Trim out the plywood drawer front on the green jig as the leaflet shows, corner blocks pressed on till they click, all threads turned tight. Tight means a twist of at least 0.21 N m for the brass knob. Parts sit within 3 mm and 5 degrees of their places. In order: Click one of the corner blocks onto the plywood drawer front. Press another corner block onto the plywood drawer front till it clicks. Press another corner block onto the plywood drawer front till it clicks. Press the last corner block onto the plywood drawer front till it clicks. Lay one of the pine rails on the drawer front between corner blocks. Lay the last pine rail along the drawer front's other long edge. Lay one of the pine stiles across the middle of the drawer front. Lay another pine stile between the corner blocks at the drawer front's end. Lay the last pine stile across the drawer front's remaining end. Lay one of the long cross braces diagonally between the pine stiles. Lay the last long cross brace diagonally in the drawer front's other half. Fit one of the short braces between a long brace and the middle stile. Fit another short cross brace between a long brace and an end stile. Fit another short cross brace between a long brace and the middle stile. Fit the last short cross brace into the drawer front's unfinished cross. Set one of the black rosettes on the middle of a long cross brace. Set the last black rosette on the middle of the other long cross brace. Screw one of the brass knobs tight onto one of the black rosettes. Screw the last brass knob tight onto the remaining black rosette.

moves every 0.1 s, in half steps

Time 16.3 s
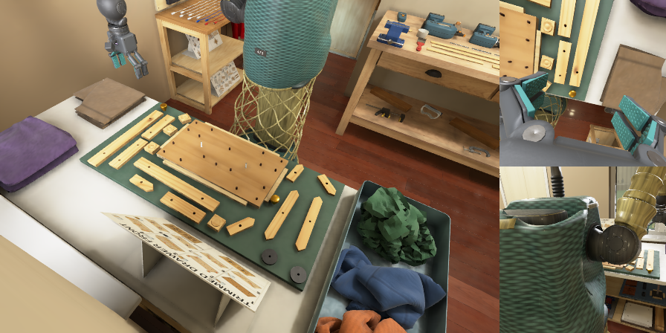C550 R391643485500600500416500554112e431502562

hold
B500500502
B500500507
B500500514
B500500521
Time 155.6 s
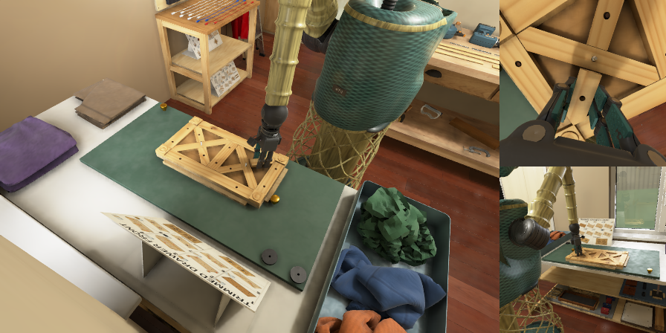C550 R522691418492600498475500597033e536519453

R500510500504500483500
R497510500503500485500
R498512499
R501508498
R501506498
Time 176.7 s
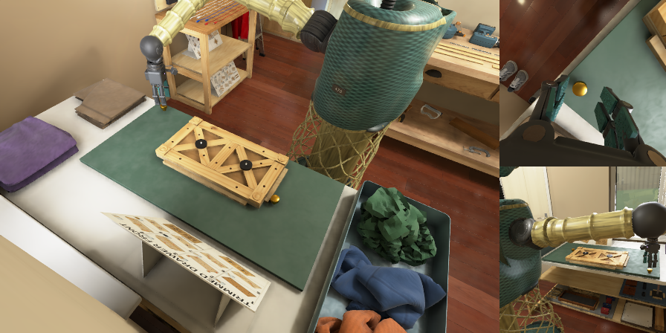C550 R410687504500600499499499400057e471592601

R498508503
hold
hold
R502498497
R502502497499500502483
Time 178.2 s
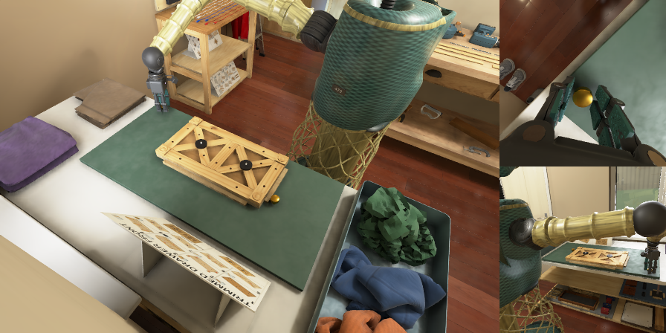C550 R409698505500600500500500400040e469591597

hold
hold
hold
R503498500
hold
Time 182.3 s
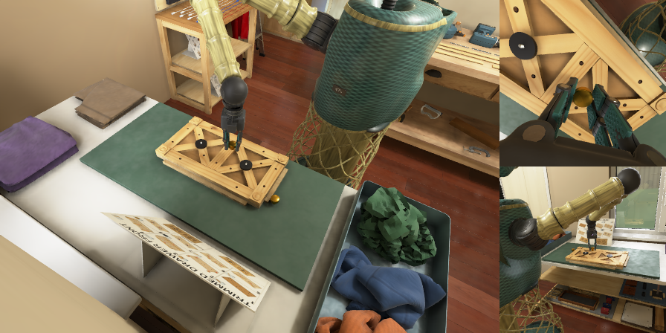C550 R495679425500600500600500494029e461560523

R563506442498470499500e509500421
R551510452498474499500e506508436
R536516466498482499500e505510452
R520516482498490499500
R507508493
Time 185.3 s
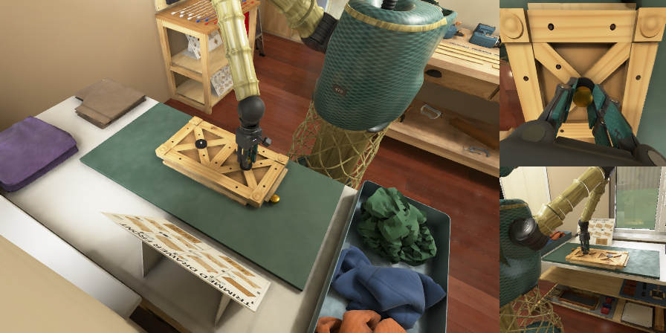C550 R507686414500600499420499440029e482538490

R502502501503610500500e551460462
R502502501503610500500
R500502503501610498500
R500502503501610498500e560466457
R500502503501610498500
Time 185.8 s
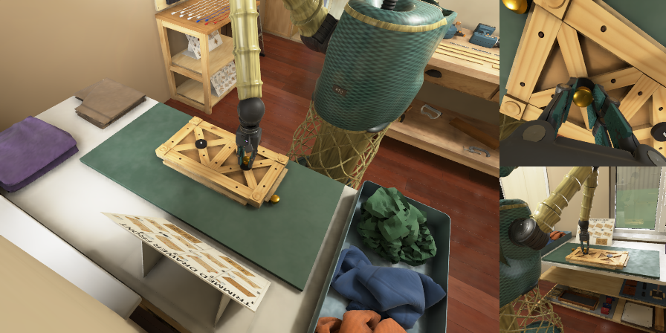C550 R507686414500600499408500539029e498527479

R500502503501610498500e564472454
R502502501503610500500
R502502501503610500500e564480454
R500502503503612500500
R500502503502610501500
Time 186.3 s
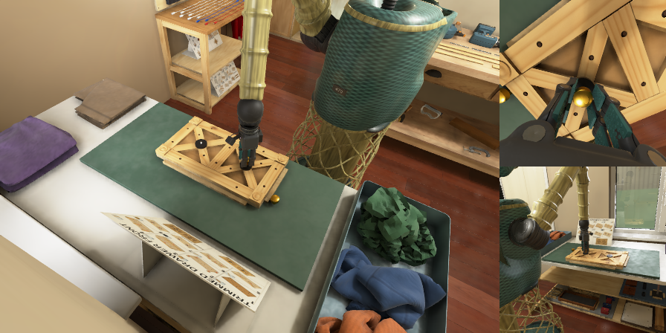C550 R507686414501600499488501599029e515520467

R500502503502610501500e562490458
R500502503503610500500
R500502503503606500500
R500502503503574500500
hold
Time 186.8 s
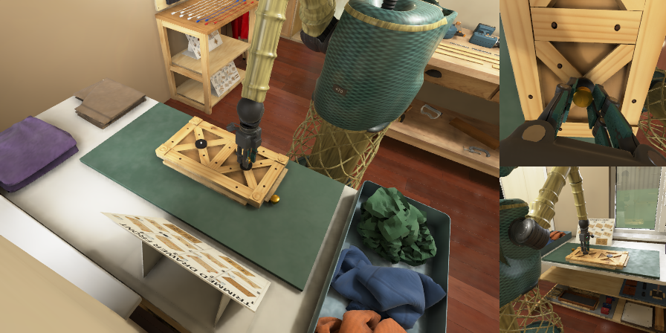C550 R507686414501600498572501569029e529518459

R500502503503504500500
hold
R500502503503500500511
hold
hold
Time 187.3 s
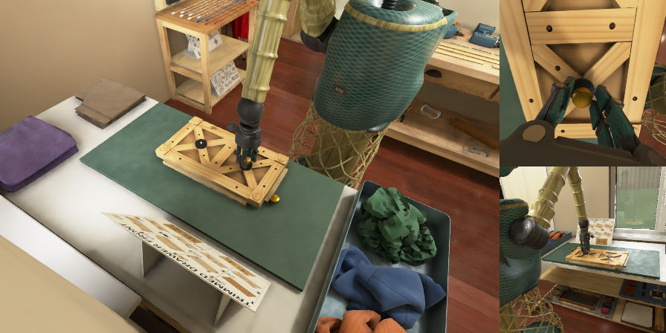C550 R507686414501600499574500567038e530518458

R501500498500498500500
R501500498500496500500
R503500500500462500500
R502500501500418500500
R500500500500394500500e444508534
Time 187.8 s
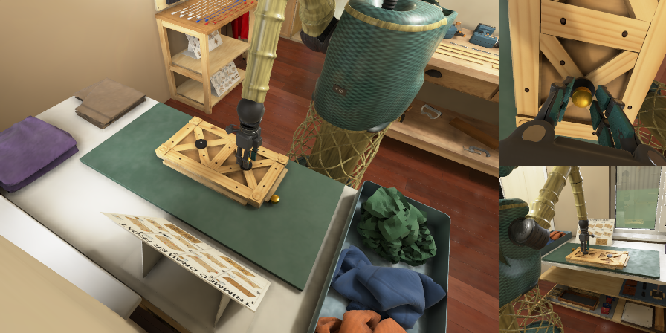C550 R507686414501600500550500586040e526519460

R500500500500390500500
R501500498500392500500
R501498498500392500500e437516541
R500500500500390500500
R499500502500390500500e432524545
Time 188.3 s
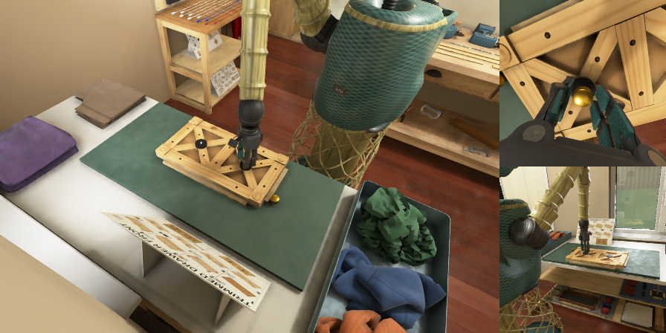C550 R507686414500600500451500587040e509522471

R500500500500390500500
R501500498500390500500e429532548
R501500498500392500500
R500500500498392499500e435538547
R502500501498390499500e436542546
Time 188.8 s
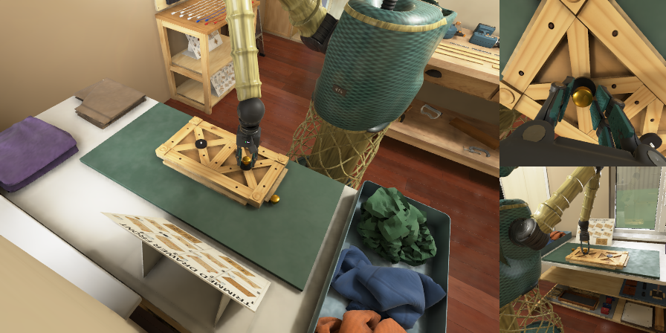C550 R507686414500600501401500511040e491532483

R502498501499390502500e441544542
R501500498499390502500
R501500498500392500500
R501500498500392500500e458542532
R502500501500394500500
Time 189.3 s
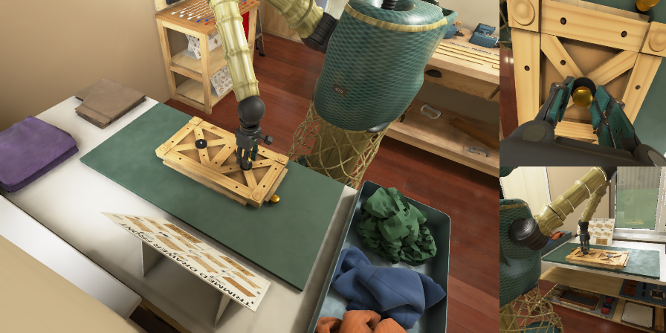C550 R507686414500600500449500414040e477543493

R500500500500396500500e467536526
R500500500500396500500
R501500498500396500500e472534522
R503500500500396500500
R500500500499396502500e476530520
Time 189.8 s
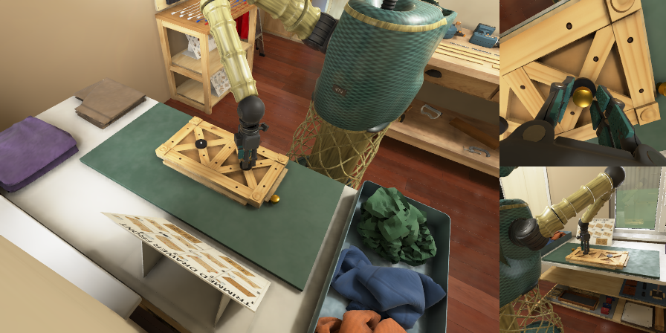C550 R507686414500600500544500410040e470552499

R500500500497394500500
R500500500500396500500e472542526
R502500501500398500500e474544523
R500500500500400500500
R501498498500400500500e480538515
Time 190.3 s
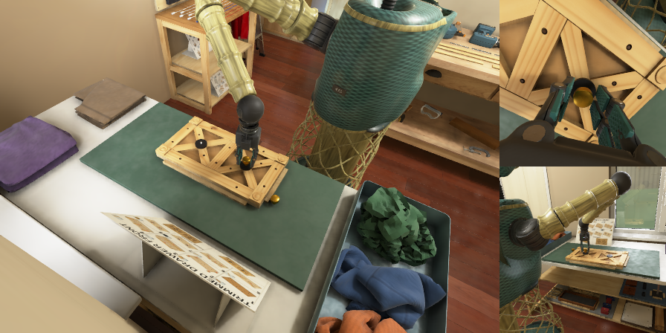C550 R507686414500600499599499486040e464561504

R503500500500408500500e478542517
R500502500500442500500
hold
hold
R503498500500500500500
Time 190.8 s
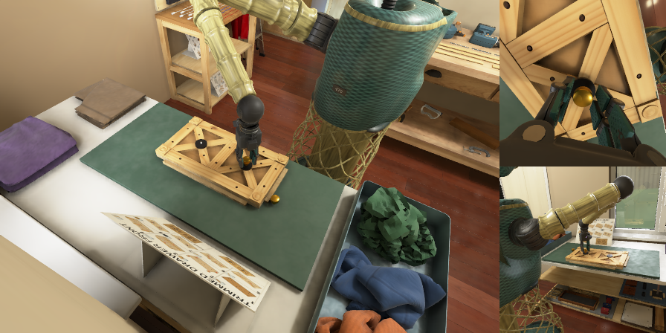C550 R507686414500600500595500530040e461567506

R500500500
hold
hold
hold
R502500501500500500460
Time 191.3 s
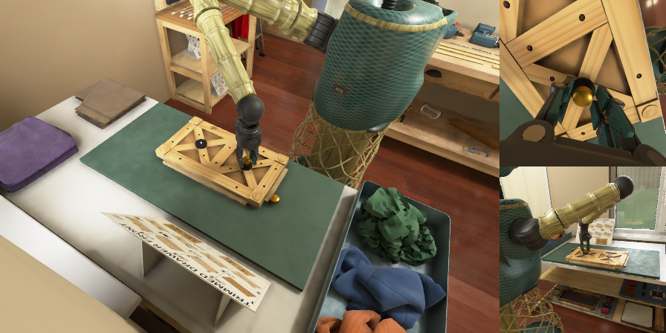C550 R507686414501600500595500530040e461567506

hold
hold
hold
R501500498500522500500
R501500498500562500500e504492498
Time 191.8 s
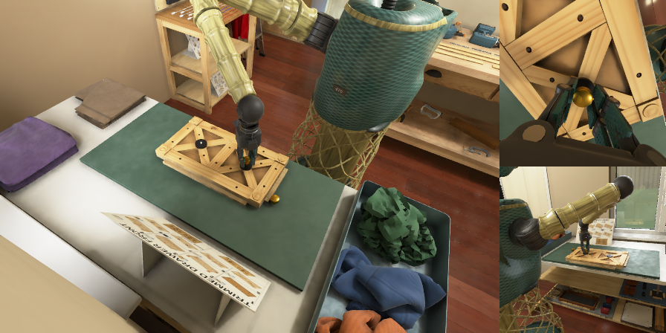C550 R507686414501600500596500528029e461566506

R501500498500590500500
R501500498500600500500
R503500500500602500500e535438471
R502500501500602500500e555412456
R500500500500604500500
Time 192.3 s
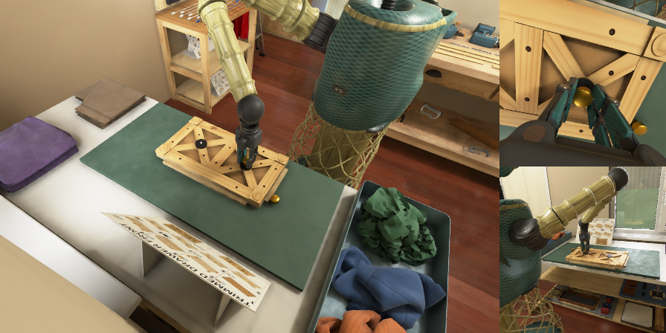C550 R507686414500600499578499437029e469553500

R500500500501604498500
R500500500501606498500
R500500500502606501500e533462470
R500500500502604501500
R500500500501606498500
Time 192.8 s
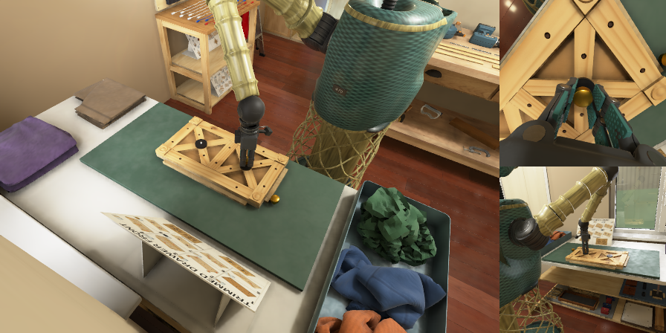C550 R507686414500600499490499400029e478542493

R502502501503610500500e545458463
R502502501503610500500
R502502501503610500500e554458458
R502502501503610500500
R502502501503610500500e562464453
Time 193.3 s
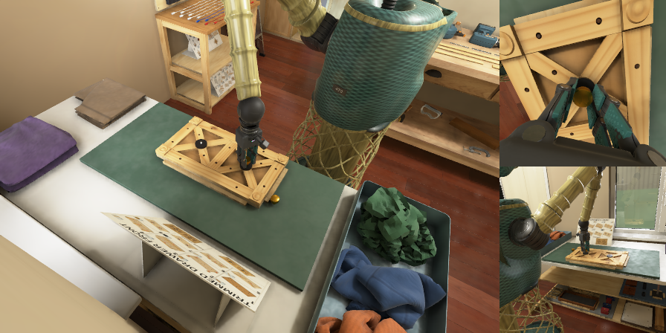C550 R507686414500600499414499449029e493530482

R502502501503610500500
R500502503503610500500
R500502503503610500500
R500502503501610498500e559480458
R500502503501610498500
